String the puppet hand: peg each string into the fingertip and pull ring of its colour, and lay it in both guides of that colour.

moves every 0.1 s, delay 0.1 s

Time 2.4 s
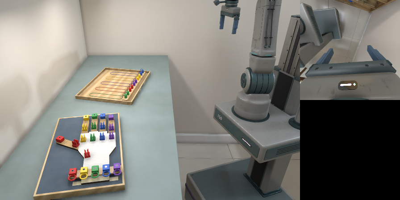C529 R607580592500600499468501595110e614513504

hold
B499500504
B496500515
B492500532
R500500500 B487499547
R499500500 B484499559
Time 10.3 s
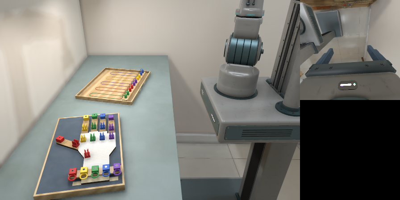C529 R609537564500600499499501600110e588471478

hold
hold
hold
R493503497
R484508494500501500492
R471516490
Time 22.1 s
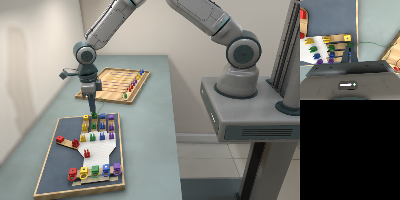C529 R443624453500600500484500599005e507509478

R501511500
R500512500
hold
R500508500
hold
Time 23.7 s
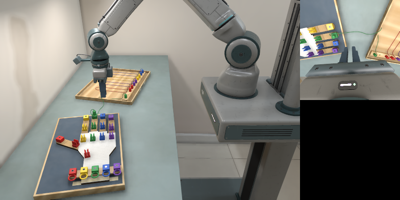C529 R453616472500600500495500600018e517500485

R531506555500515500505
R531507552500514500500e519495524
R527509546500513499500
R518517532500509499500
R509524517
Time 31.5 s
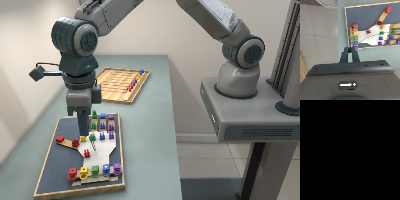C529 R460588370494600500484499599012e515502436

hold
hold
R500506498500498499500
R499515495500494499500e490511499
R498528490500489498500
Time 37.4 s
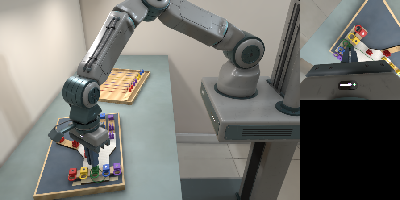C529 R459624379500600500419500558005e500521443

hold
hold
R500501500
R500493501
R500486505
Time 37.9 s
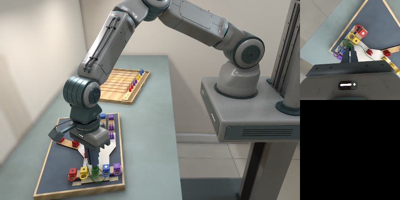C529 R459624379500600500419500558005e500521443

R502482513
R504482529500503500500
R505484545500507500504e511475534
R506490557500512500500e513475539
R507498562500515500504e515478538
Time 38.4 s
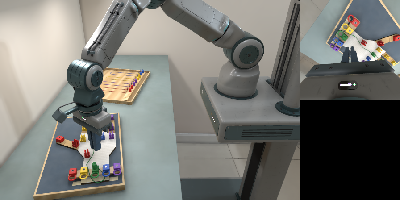C529 R460615391500600500422500562006e504511453

R508503564500516499500
R508503565500516499500
R508503565500516500500
R508503564500517500504
R508503564500516500500e518489531
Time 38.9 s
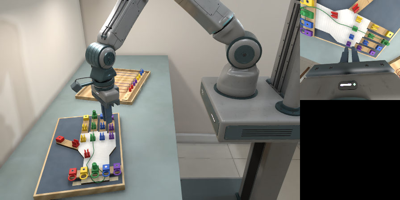C529 R464616425500600500443500582010e513500472

R508502564500516500500e517491531
R508502564500516499500e518492529
R508502564500516499503e518494527
R507503564501516500500e517496526
R508503564501516500500
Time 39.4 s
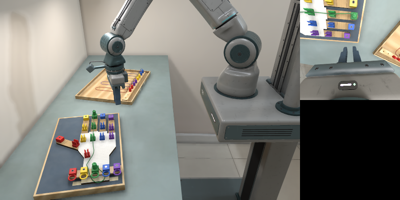C529 R467617460500600499470501595017e523495488

R508503564500516500500
R507502564500516500504
R507502564500516500500
R508503563500516500500e514506525
R508504561501516500500e512508525
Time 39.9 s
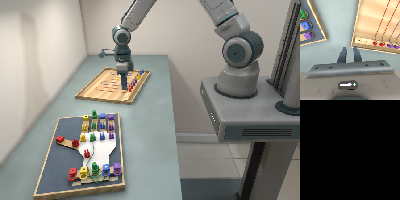C529 R471618494500600499500501600021e531495502

R507507555501515500500
R504515538500510500500
R502523520500504500503
R501521507
R500514501
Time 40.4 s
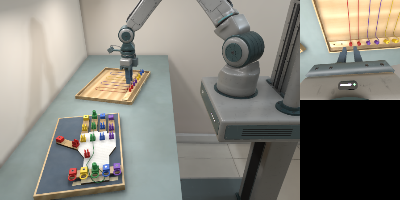C529 R474625518500600499521501598024e533501513

R500508500
R500504500
R500501500
hold
hold
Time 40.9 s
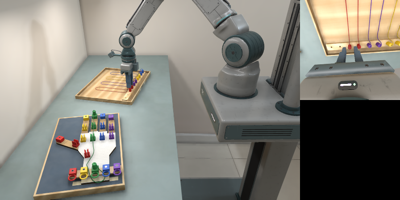C529 R474629519500600500521500598024e531503514

R499506500500501500500
R498512499
R499515499
R500512500
R500507500
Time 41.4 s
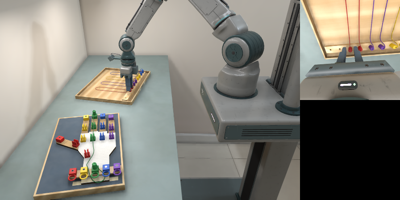C529 R473634518500600500522500598024e529506514

hold
hold
R501500500500500500476
hold
R500500500
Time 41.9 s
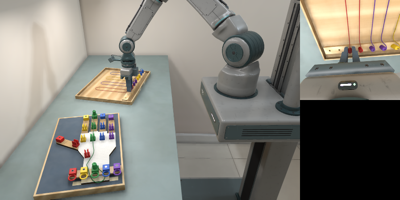C529 R473635518500600500522500598012e528507514

hold
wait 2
R500492500
R500485499
R500483496
R498484491
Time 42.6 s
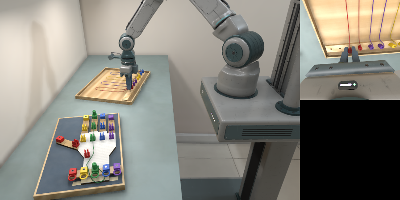C529 R473631518500600500522500598012e529505514

R494481478
R491479466e500486482
R491488463e495492483
R493501470
R496509483
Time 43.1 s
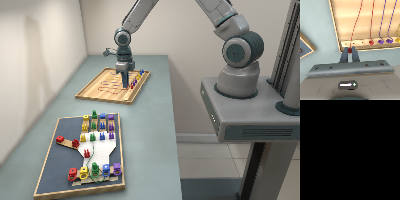C529 R470623504500600500522500598012e530499506

R499510494
R500507500
R500504501
hold
hold
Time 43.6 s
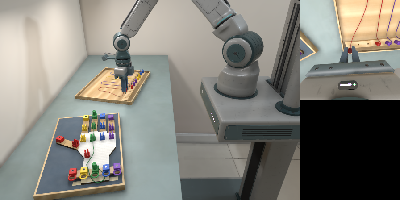C529 R469627501500600500522500598012e526501505

R500500500
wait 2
R500505500
R500510500
R499512501
R500511501
R500510500
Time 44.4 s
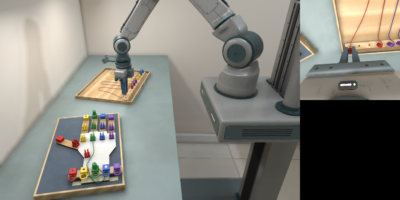C529 R469631501500600500522500598012e524503505

R500509500
R500507500
R500504500
R500502500
hold
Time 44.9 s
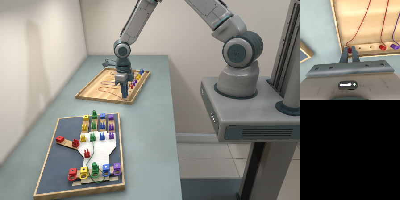C529 R469635501500600500522500598012e522505505

hold
hold
R500500500500500500512
hold
hold
hold
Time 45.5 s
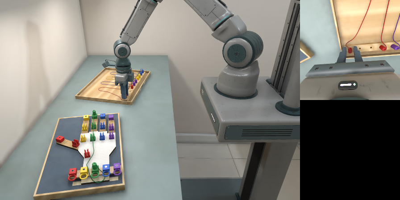C529 R469635501500600500522500598024e522505505

R500495500
R500486500
R501483502
R502487506
R504491515
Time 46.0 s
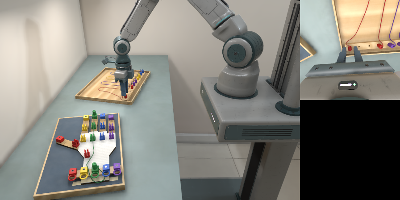C529 R469631502500600500522500598024e524503505

R507490526
R509489535
R511490543e520501522
R511496541e518504522
R509502533
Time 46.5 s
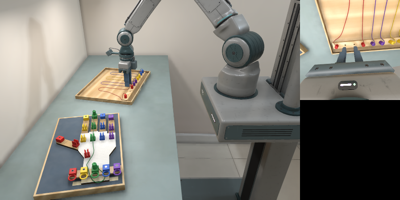C529 R473625517500600500522500598024e532501512

R505507519
R502510508
R500509502
R500505500
R500502500
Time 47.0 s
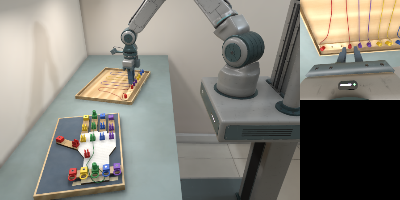C529 R475628526500600500522500598024e534504517

hold
hold
hold
R500507499
R500513499
R500515500
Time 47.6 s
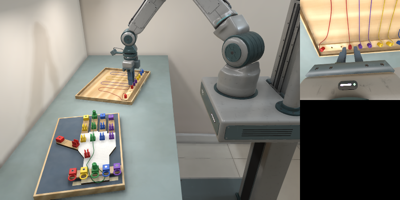C529 R475630526500600500522500598024e534505517

R500512500
R500507500
hold
R500500500
R500500500500500500477
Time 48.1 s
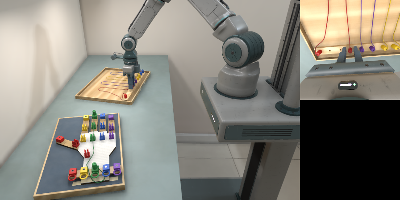C529 R475635526500600500522500598024e531508518

hold
hold
hold
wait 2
R501492500
R500485499
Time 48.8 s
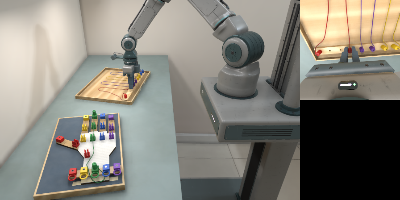C529 R475635526500600500522500598012e531508518

R499482496
R496482491
R490474482
R485467471
R479473459500497500500e494487479
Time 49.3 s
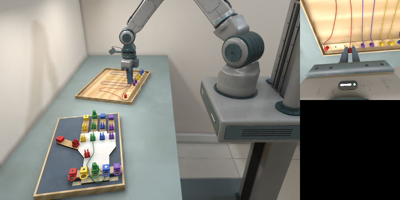C529 R473625522500600500522500598012e534502514

R473484449500495500500e486495479
R471492445500494500500e480501478
R471495444500493500500
R471497444500493500500
R470498444500494500500
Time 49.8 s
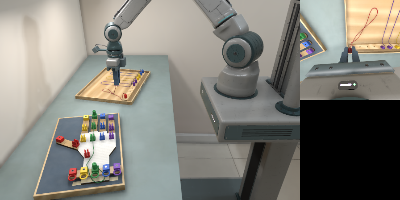C529 R460616496500600500513500599012e526499502

R471498443499494500500
R471497443499494501500
R471497444500494501500e476514475
R471497444500494500500e476516474
R471497444500494500500e476519472
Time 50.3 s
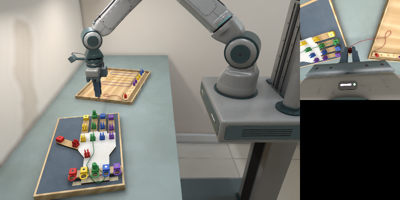C529 R445615465500600500502500600012e513505487

R471497444500494501500
R471497444500493501500
R471497444500493500500
R471497444500494500500
R473499448500495501500
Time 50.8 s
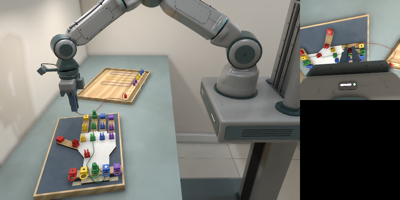C529 R429613435500600500490500599012e501517470

R480507460499496501500
R487515475499497500500
R493516489
R498512497
R500507500500500501500
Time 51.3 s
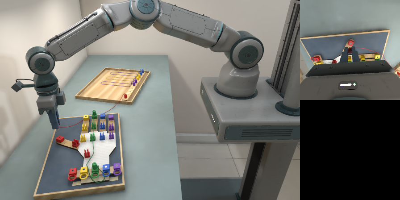C529 R420618416501600500484501599012e494531455

R500503501
hold
hold
hold
hold
R500504502
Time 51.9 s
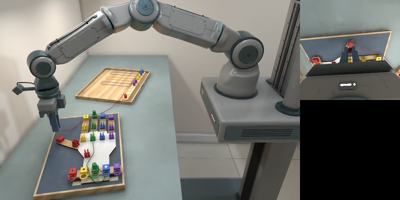C529 R420620416500600500484500599012e494531455

R500507503
R500509503
R500509501
R500510500
R500510500
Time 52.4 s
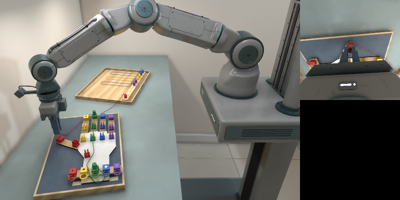C529 R420624417500600500484500599012e493533455

R500508500e497506502
R500506500
R500505500
hold
hold
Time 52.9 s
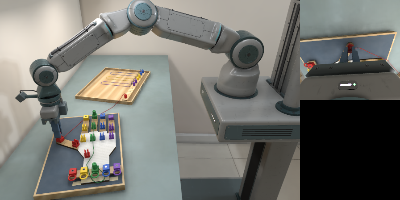C529 R420627417500600500484500599012e492535456

R500505500
R500509500
R500510500
R500510500
R500508500
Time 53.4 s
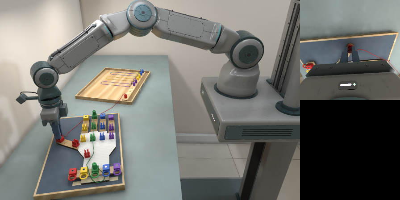C529 R420629417500600500484500599012e492536456

hold
R500505500
R500503500
hold
hold
R500503500500500500512
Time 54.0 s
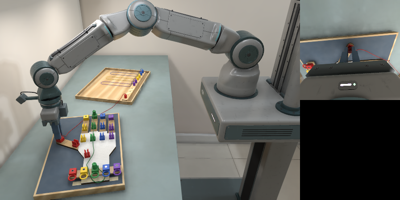C529 R420629417500600500484500599012e492536456

hold
hold
hold
R501493500
R500484500
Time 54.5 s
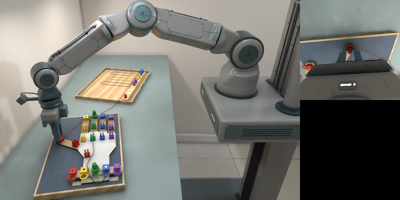C529 R420629417500600500484500599024e492536456

R502479503
R504481507
R510483517
R519482531500502499500
R526485544500505499500e518465536
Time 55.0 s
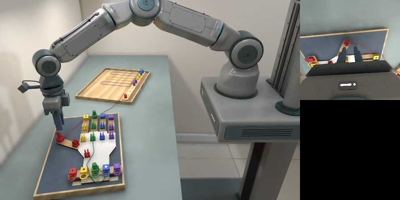C529 R423620422500600500484500599024e495528459

R531493552500507500500e520467539
R533501555500508500500e523470537
R534503555500508500500e524473534
R534502555500508499500e524476531
R533502555500508499500e525479529
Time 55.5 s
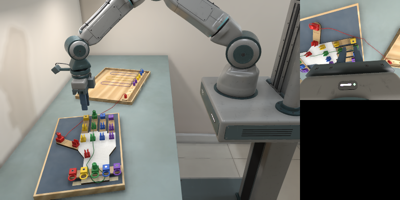C529 R440617450499600500497500600024e506511479

R533502555500508499500e525482528
R534502555500508500500e526483527
R534502555501508500500e526485525
R534502555501507499500
R532503553500507499500
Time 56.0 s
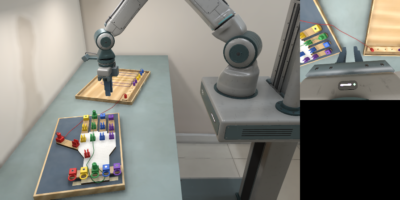C529 R457618480500600500512500599024e520500494

R531505551500508500500
R525511541500506500500
R515520524500503500500
R506524511
R501518503
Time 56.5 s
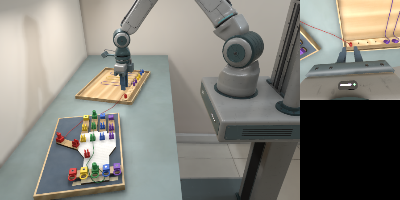C529 R470625501500600500522500598024e528499504

R500510500
R500505500
R500503500
hold
hold
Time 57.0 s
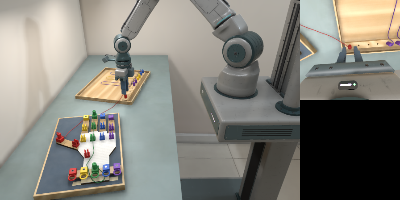C529 R470629501500600500522500598024e526502505

hold
R500506500
R499512500
R499514500
R500512500
R500507499
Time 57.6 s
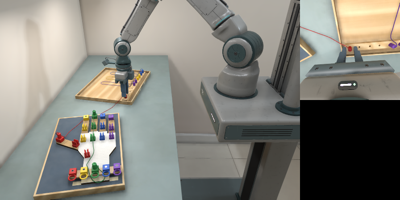C529 R469633501500600500522500598024e523504505

R500503500
hold
hold
R500499500500501500477
hold
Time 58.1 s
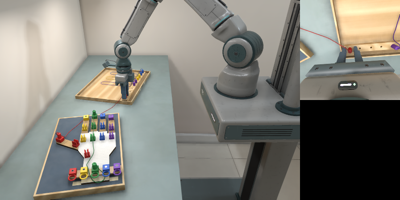C529 R470635501500600500522500598024e522505505

R500500500
hold
hold
hold
R500492500
R500484500
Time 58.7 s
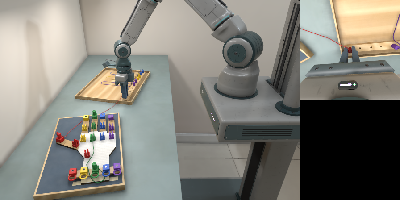C529 R470635501500600500523500597012e522505505

R498480503e511492503
R495477508500499500500
R490463514
R486447517500498500500
R483435514500497501500
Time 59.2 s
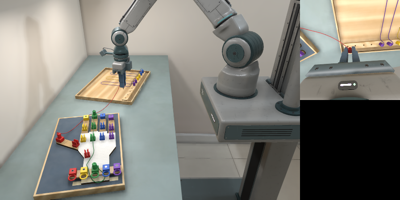C529 R466619506499600500522500598012e529500506

R482431510500496503500e525479495
R480429501501494509500e529476491
R480429492501493514500
R480430481501492515500
R481433472502490514500
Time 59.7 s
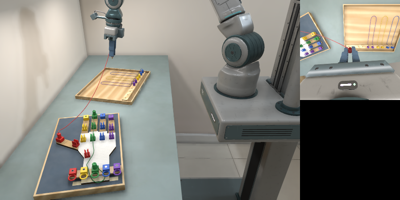C529 R456582507484599500512501599012e543487501

R484437463503488510500
R488441456503488506500
R494445449504487502500
R500450445504485499500e507491479
R508455441504484495500e502494482
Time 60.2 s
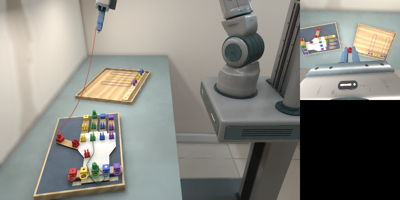C529 R450549484472596501488496599012e553477487

R514461439503484492500e496497483
R520469435503484488500e490500485
R525476433502484485500
R529485433501483485500
R532493434501483487500
